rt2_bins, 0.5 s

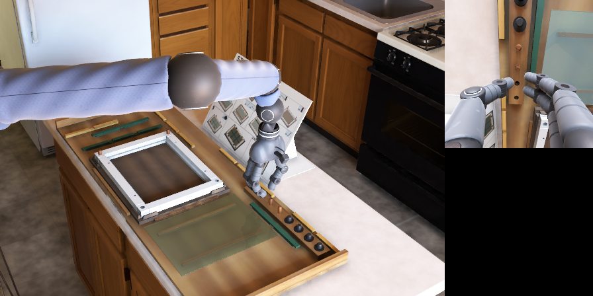R 871 -411 81, 1 0 -100, -100 6 -1, 19, tips 0 -22 177, 15 20 178, -15 20 178. Base. Camera -61 -1521 1150, 48 69 -54, 82 -57 1

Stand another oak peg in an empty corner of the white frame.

0 130 117 128 129 130 128 222 128 128 128 128 128 128 128 128 128 128 128 128
